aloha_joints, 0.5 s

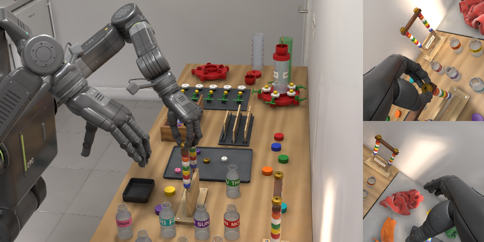R joints 134 58 -78 98 -87 103 -140, 436 -303 432, 0 0 -100, 100 0 0, 96, tips 15 -12 123, 21 106 124, 4 106 125, -13 107 122, -28 104 102. L joints 133 35 -111 109 92 -56 49, 486 67 247, -1 1 -100, -89 46 1, 13, tips 15 -32 124, 24 -60 125, 6 -61 125, -10 -42 56, -22 -41 51. Torso joints 233. Base. Camera 745 -1080 914, -20 87 -46, 98 20 -5
[2.319, 0.614, -1.943, 1.904, 1.610, -0.974, 0.847, 0.14, 0.015, -0.032, 0.124, 0.024, -0.060, 0.125, 0.006, -0.061, 0.125, -0.010, -0.042, 0.056, -0.022, -0.041, 0.051, 2.334, 1.019, -1.354, 1.716, -1.526, 1.802, -2.440, 1.00, 0.015, -0.012, 0.123, 0.021, 0.106, 0.124, 0.004, 0.106, 0.125, -0.013, 0.107, 0.122, -0.028, 0.104, 0.102, 0.233, 0.000, 0.000, 0.000]

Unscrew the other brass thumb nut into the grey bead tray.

[2.447, 0.246, -2.073, 1.769, 1.678, -1.438, 1.945, 0.00, 0.017, -0.048, 0.119, 0.022, -0.052, 0.122, 0.006, -0.053, 0.122, -0.010, -0.044, 0.055, -0.022, -0.042, 0.051, 2.334, 1.019, -1.354, 1.716, -1.526, 1.802, -2.440, 1.00, 0.015, -0.012, 0.123, 0.021, 0.106, 0.124, 0.004, 0.106, 0.125, -0.013, 0.107, 0.122, -0.028, 0.104, 0.102, 0.233, 0.000, 0.000, 0.000]
